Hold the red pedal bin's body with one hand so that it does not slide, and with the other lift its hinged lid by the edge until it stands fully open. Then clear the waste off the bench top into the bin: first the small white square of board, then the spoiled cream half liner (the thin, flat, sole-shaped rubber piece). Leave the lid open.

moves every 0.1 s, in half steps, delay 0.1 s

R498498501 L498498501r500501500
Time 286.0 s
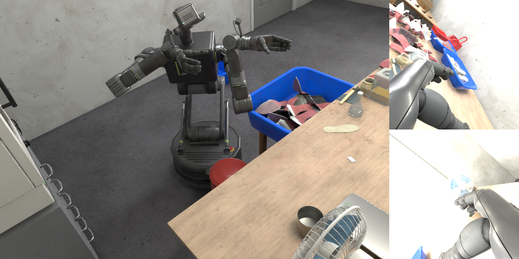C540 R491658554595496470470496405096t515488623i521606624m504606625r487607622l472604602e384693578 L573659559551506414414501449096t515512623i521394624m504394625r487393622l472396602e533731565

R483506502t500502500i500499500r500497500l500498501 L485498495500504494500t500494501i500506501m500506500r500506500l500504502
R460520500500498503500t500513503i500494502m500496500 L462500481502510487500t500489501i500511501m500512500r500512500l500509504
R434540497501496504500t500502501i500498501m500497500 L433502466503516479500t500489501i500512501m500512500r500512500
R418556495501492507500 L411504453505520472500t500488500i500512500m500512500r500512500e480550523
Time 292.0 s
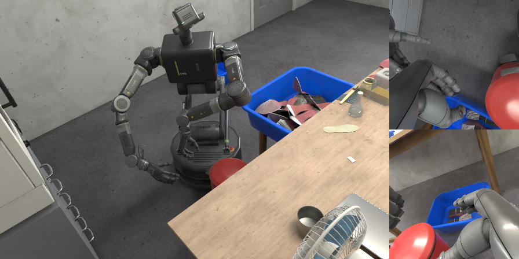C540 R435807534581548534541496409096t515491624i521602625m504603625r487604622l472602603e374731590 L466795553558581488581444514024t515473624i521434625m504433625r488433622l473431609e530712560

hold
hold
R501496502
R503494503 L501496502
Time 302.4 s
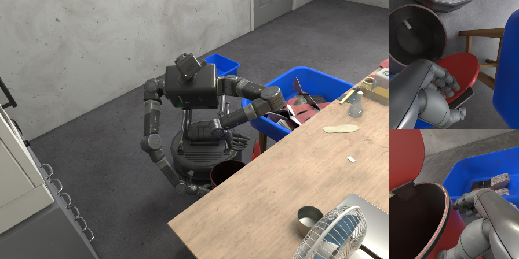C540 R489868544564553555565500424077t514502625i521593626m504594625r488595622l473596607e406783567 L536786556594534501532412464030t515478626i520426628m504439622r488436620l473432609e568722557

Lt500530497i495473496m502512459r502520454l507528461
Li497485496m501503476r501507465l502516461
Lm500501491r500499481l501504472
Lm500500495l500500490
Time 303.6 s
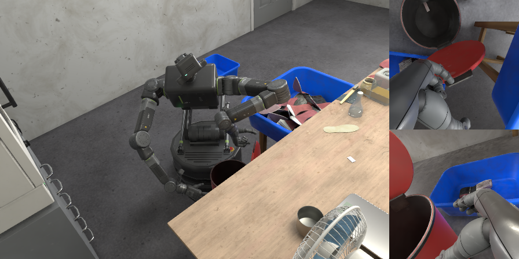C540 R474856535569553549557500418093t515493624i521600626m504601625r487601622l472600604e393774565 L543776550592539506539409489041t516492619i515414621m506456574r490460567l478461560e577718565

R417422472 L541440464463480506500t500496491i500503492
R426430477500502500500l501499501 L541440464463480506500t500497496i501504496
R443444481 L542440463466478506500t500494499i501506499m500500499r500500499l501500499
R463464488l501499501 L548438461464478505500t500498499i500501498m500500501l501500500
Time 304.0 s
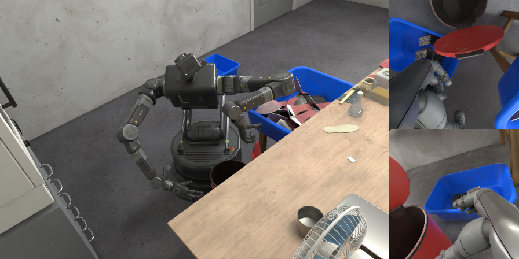C540 R459842530571553546554500416093t515493625i521600626m504601625r487602622l472601604e379761565 L551765542589545509543412518029t516484607i516423608m506456574r490460566l478461560e585715575

R482482495l500501500 L551438461464478505500i500500499m500500501
L558434457464478502500i500498500m500500501
L565432450466476501500
L574434445466476501500
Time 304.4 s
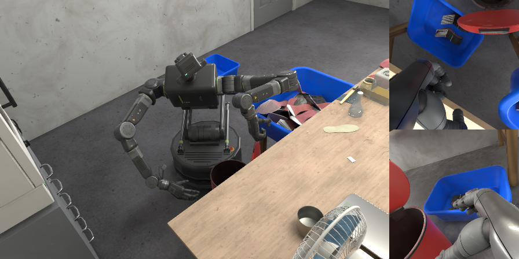C540 R456839528571553546554500416093t515493625i521600626m504601625r487602622l473599605e376757565 L562753534586551512541421545027t516482606i516424607m506456575r490460566l479461559e591716583

L579440441467474499500
L580452440468474497500e506518500
L580462440468472497500e502520493
L580474440469472498500e502518493
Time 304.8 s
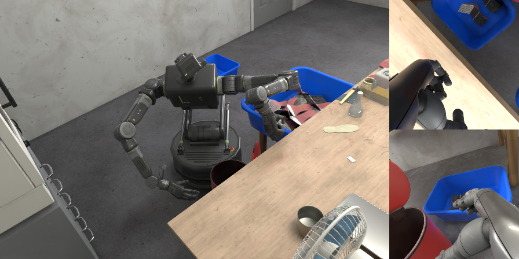C540 R456839528571553546554500416093t515493625i521600626m504601625r487602622l473599605e376757565 L578743522583554516530433568028t516482606i517424607m506456575r490460566l479461559e593718586

L579480441469470498500e498502494
L576486444469470495500
L576492444469470495500
L573496444469472498500
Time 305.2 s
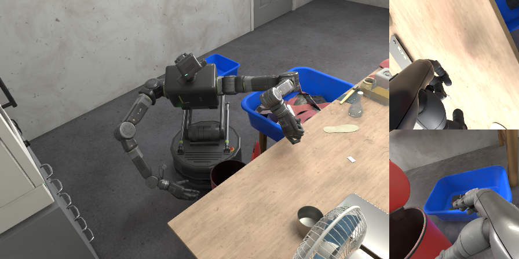C540 R456839528571553546554500416093t515493625i521600626m504601625r487602622l473599605e376757565 L594740510580556522513449585028t516482606i517424607m506456575r490460566l479461559e593720585

L574496442469472498500
L573498444469472498500
L571500445469472498500
L573502444468472497500
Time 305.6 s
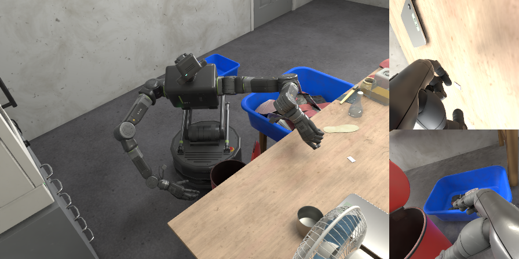C540 R456839528571553546554500416093t515493625i521600626m504601625r487602622l473599605e376757565 L609740499575561526494467594028t516482606i517424607m506456575r490460566l479461559e591720582

L573502444468472497500e475496466
L573506444469472498500
L574506445469472498500
L567508449472474498500
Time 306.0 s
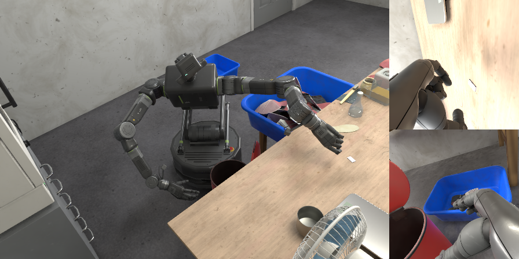C540 R456839528571553546554500416093t515493625i521600626m504601625r487602622l473600605e376757565 L624741488570566528474487596028t516482606i517424607m506456575r490460566l479461559e587720576

L554506458477480499500
L532502472486488499500
L514500488492494499500
L499498496496500498500
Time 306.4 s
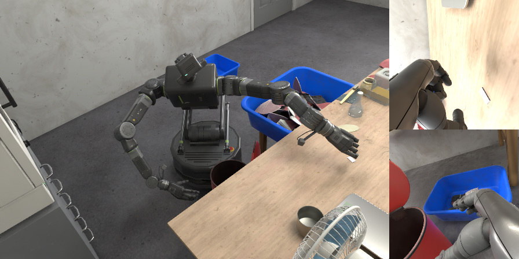C540 R456839528571553546554500416093t515493625i521600626m504601625r487602622l473600605e376757565 L634742481566570528461499592028t516482606i517424607m506456575r490460566l479461559e579721567

hold
L496498501
L498500504
L507514508
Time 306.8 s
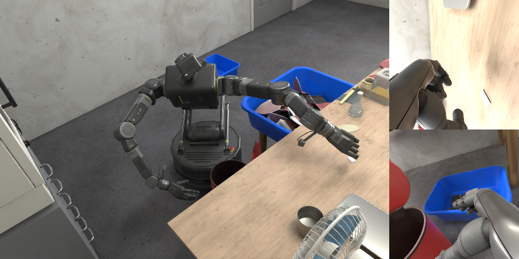C540 R456839528571553546554500416093t515493625i521600626m504601625r487602622l473600605e376757565 L634742481567569527462500592028t516482606i517424607m506456575r490460566l479461559e579721566

L516532512
L526552517
L531562520
L526560517
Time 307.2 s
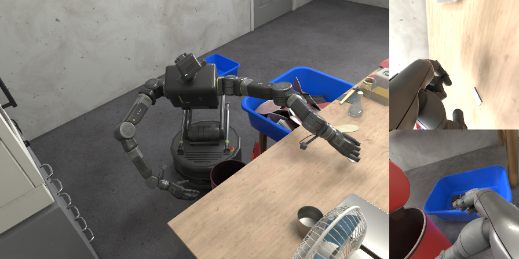C540 R456839528571553546554500416093t515493625i521600626m504601625r487602622l473600605e376757565 L638750483567569527462500592028t516482606i517424607m506456575r490460566l479461559e582724568

L515548514
L504532507
L501518504
L498506501
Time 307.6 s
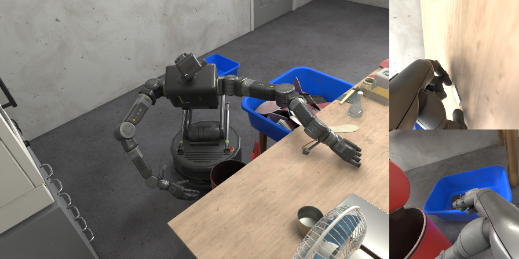C540 R456839528571553546554500416093t515493625i521600626m504601625r487602622l473600605e376757565 L641760485567569527462500592028t516482606i517424607m506456575r490460566l479461559e586729572

hold
Li500501500
hold
Li500501500
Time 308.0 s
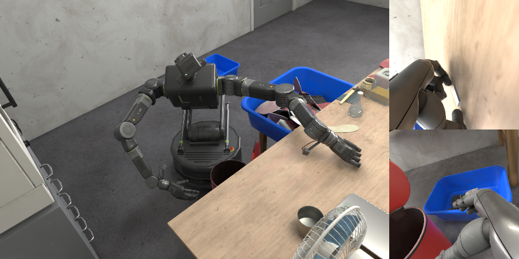C540 R456839528571553546554500416093t515493625i521600626m504601625r487602622l473600605e376757565 L641760485567569527462501592027t515482606i516424607m506456575r490460566l479461559e586729571

Lt502496500i501505500
hold
hold
Lt502497500i501505500
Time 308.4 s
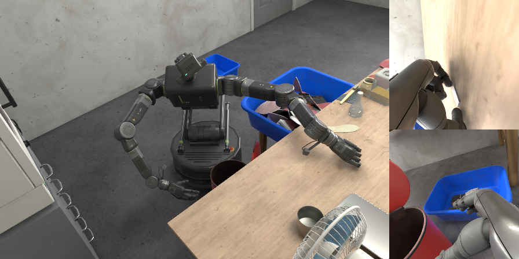C540 R456839528571553546554500416093t515493625i521600626m504601625r487602622l473600605e377757565 L641760484567570527462501592024t515480606i516426607m506456575r490460566l479461559e586729571

hold
Li500505500
Lt501498500i500505500
hold
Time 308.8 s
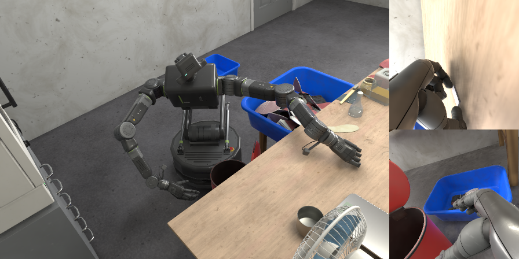C540 R456839528571553546554500416093t515493625i521600626m504601625r487602622l473600605e377757565 L641760484567570527462501592020t516478606i517429607m506456575r490460566l479461559e586730571

Lt501497500i500505500
Lt501497500
Lt501497500i500505500
Lt501497500
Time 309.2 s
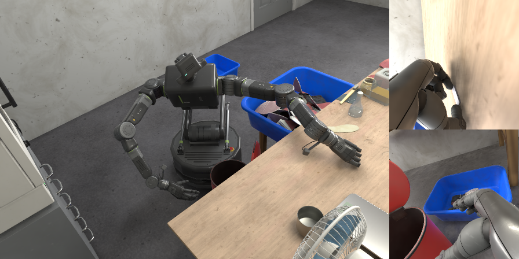C540 R456839528571553546554500416093t515493625i521600626m504601625r487602622l473600605e376757565 L641760484567570527462501592016t516475606i517432607m506456575r490460566l479461559e586729571

Lt501497500i500505500
Lt501500500i500502499
Lt501498499i501504498m500500497r500500498l500500498
L498504504r500500497
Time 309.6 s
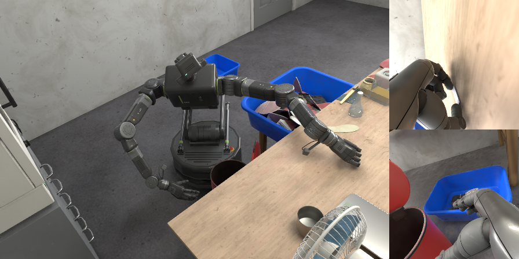C540 R456839528571553546554500416093t515493625i521600626m504601625r487602622l473600605e376757565 L641760484567570527462501592015t516474606i517432608m506456574r490460566l479461559e586729571

L498498504t501497500i501505499m500500497l501500497e495496494
L498492504m500500497r500500497e493490492
L497478505m500500497r500500497l501500498
L494464508
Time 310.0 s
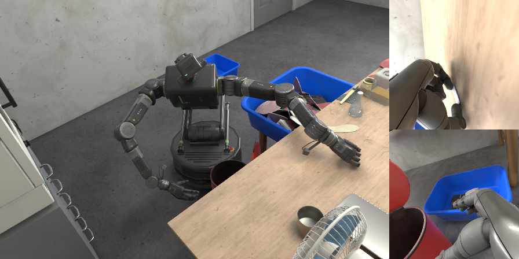C540 R456840528571553546554500416093t515493625i521600626m504601625r487602622l473600605e376757565 L641759484567570527462500592015t517474607i517433608m506456570r490460562l479461556e586729571

L489448512t500498499i500503499m500500497r500499497l500500498
L485440519i500502499r500499498l500499498
L486448518l500499499
L491470511r500499500
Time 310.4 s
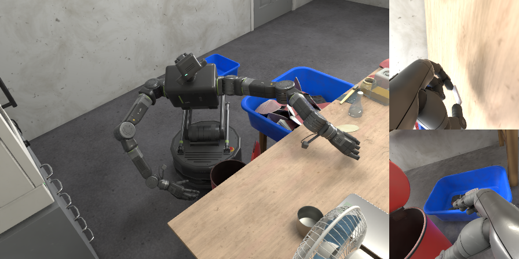C540 R456839528571553546554500416093t515493625i521600626m504601625r487602622l473600605e376757565 L639750487567570527462501593015t517474607i517433608m506456567r490459559l479460554e586725573

Lm500500501r500499501l500500501
hold
hold
hold
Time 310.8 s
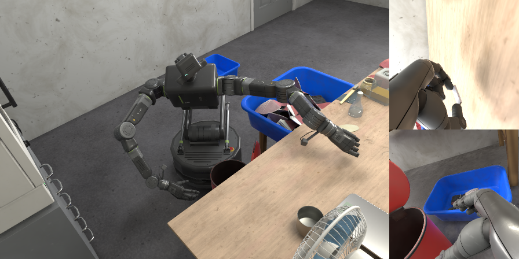C540 R456839528571553546554500416093t515493625i521600626m504601625r487602622l473600605e376757565 L639748487567569527462500592015t517474607i517433608m506456568r490459560l478460555e587724574

hold
L495496504
hold
hold
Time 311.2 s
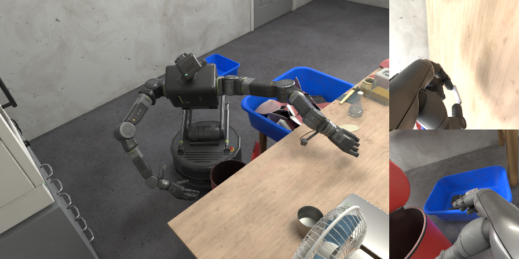C540 R456839528571553546554500416093t515493625i521600626m504601625r487602622l473600605e376757565 L639748487567569527462500592015t517474607i517433608m506456568r490458560l478460555e587724574

L498496504
hold
hold
L473494508505508496500
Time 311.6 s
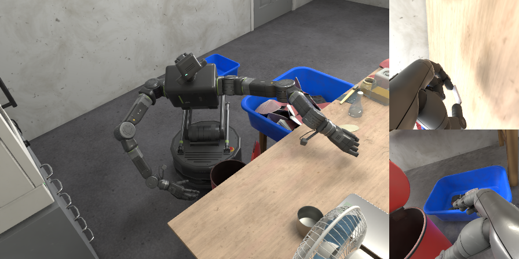C540 R456839528571553546554500416093t515493625i521600626m504601625r487602622l473600605e376757565 L639748487567569527462500592015t517474607i517433608m506456568r490458560l478460555e587724574

L447492515508518493500
L418488522511528491500
L402486525513534491500e523502538
Re500506500 L391486524516538491500e518496529
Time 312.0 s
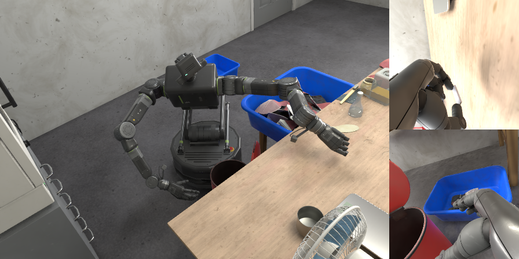C540 R456839528571553546554500416093t515493625i521600626m504601625r487602622l473600605e376757565 L628747490573565521475497597015t517474607i517433608m506456568r490458560l478460555e591725579

L388486524517540493500t500497498i501504499
L385490524519540494500m500500499r500500499l501500499
L387486523520538496500t499496498i501505498m500500498r500500498
L386488525519538497500l500499498
